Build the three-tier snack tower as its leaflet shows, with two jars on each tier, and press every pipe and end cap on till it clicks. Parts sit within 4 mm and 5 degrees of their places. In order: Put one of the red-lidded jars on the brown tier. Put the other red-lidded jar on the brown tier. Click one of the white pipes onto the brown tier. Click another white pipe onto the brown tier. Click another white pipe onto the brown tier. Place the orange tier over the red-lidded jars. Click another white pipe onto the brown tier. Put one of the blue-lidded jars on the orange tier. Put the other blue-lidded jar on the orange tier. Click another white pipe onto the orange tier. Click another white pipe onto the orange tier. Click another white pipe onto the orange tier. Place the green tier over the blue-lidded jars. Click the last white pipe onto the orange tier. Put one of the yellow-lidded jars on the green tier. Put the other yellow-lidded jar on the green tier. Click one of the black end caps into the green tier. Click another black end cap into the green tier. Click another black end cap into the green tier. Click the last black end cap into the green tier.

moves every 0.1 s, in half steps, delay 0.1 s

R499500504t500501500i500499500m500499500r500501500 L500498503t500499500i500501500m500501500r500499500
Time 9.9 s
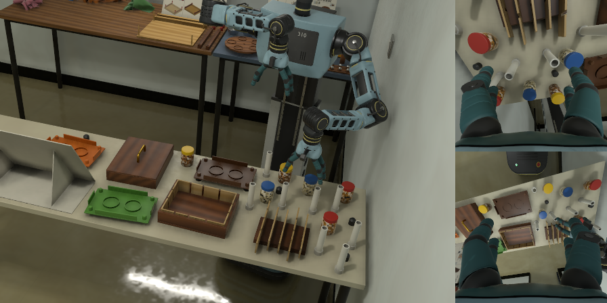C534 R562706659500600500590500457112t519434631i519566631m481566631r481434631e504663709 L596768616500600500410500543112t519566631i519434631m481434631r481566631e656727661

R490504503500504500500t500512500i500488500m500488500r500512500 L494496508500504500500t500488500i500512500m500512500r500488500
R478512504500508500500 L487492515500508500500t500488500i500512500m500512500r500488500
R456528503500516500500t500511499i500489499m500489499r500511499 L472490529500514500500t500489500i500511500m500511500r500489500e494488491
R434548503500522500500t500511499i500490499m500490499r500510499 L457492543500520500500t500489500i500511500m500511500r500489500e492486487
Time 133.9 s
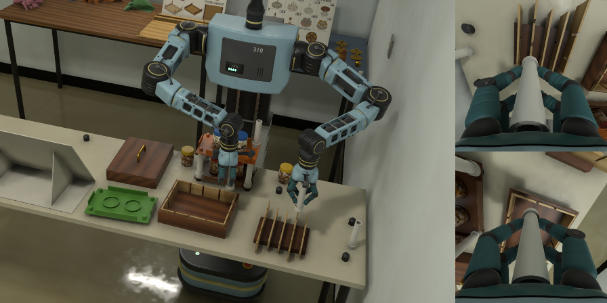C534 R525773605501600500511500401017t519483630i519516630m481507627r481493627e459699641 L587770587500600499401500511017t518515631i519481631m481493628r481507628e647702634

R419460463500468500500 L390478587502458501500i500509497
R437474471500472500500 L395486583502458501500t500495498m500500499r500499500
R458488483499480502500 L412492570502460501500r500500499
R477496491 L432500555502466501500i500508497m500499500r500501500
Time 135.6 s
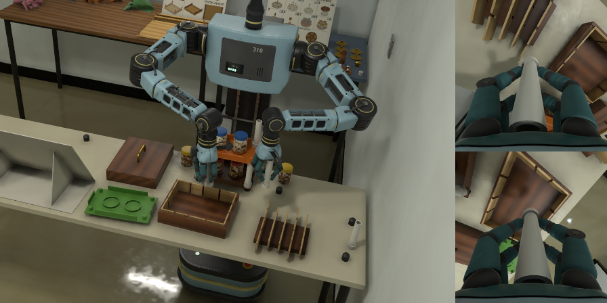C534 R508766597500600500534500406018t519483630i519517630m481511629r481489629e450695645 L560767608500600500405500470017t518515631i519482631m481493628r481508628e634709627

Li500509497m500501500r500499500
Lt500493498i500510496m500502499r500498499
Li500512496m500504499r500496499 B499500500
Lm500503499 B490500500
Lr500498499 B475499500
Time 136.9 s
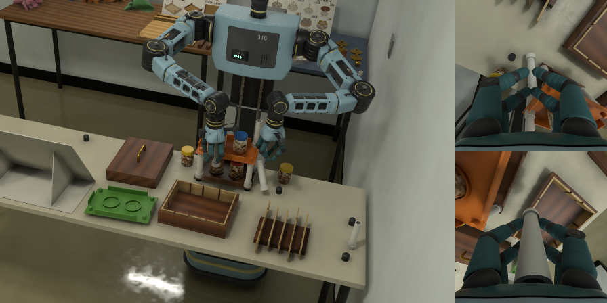C534 R513766624500600500534500406018t519483630i519517630m481511629r481489629e455695671 L565767634500600500405500470004t518510629i519490628m481492628r481508628e639709653

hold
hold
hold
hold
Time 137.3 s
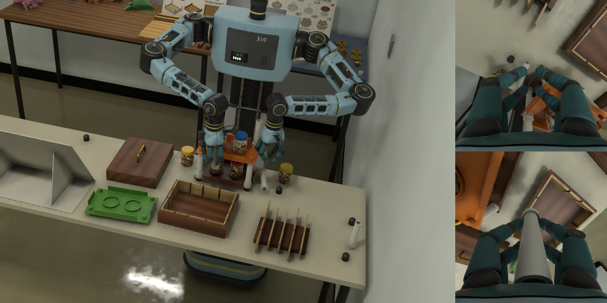C534 R513766624500600500534500406018t519483630i519517630m481511629r481489629e455695671 L565767634500600499405500470012t518514631i519486631m481487631r481514631e639709653

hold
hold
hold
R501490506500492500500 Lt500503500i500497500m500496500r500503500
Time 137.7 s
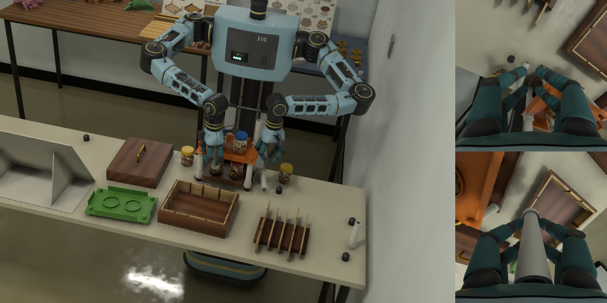C534 R513766623500600500534500406018t519483630i519517630m481511629r481489629e455695671 L565767634500600500405500470012t518514631i519486631m481487631r481514631e639709653

R500484507500482500500 L501496506t500511500i500489500m500488500r500511500
R497474508500470500500 L500488503m500489500
R494466513500462500500 L500480503
R490462522500458500500 L499472502
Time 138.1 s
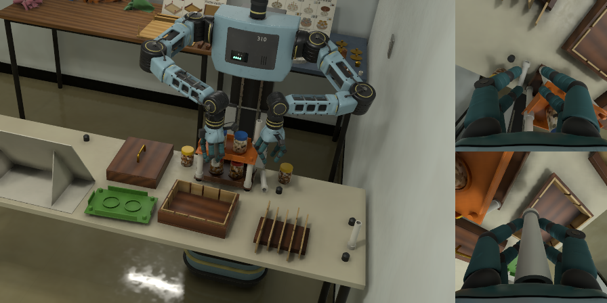C534 R513763624500600500544500410018t519483630i519517630m481511629r481489629e455694671 L565766634500600500405500470030t518524631i519477631m481477631r481523631e639709653

R487466532500456500500t500504499i500491497m500499500r500501500 L499472502
R483474542500456500500t500505499i500490497m500497499r500503499 L499478502
R481482548500456500500t500506499i500488496m500496499r500504499
R479492551500456500500t500508497i500487495m500495498r500505498
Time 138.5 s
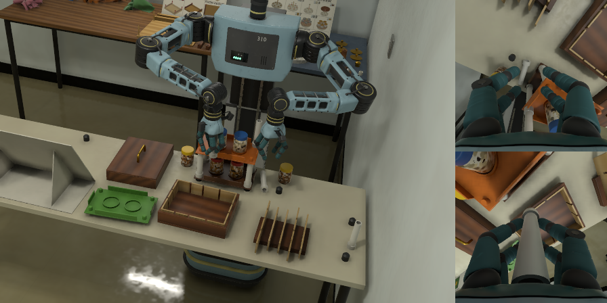C534 R510758630500600500567500426017t519482631i519516630m481509628r481491628e449691675 L565762634500600500405500470034t518525631i519475631m481475631r481525631e640707653

R478500553502456501500t500509497i500486495m500495498r500505498
R478506553502456501500t500510496m500496498r500504498e468492524
R481508552502456501500t500509497i500486494
R481510552502456501500
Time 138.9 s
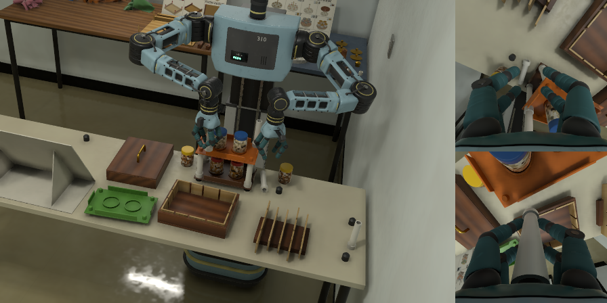C534 R507758637500600500582500443017t519483630i519516630m481506627r481493627e444690678 L565762634500600500405500470034t518525631i519475631m481475631r481525631e640707653

R481512552502456501500
R481516548503456500500
R483518542501458498500
R488518531500462500500
